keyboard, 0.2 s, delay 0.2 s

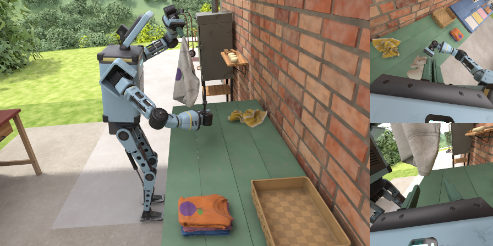R 18 759 1691, -25 12 96, 97 0 25, 60. L -43 287 1846, 34 70 -63, -79 -15 -59, 3. Base. Camera 1717, -4 45 89, 100 9 0

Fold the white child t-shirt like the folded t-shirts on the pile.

R> a11 w12 L> z2
